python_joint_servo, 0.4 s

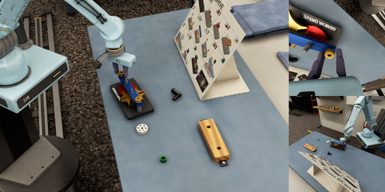R joints -5 34 23 113 -32 44 -63, 490 177 77, -1 0 -100, -100 -5 1, 31. Torso joints 537. Camera 1344 -786 1064, -46 60 -66, 83 56 -7
arm.servo_j([-0.094, 0.594, 0.398, 1.967, -0.559, 0.763, -1.096])
arm.gripper.move(0.031)
torso.move(0.537)

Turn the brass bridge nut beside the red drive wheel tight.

arm.servo_j([0.092, 0.644, 0.615, 1.965, -0.770, 0.824, -1.881])
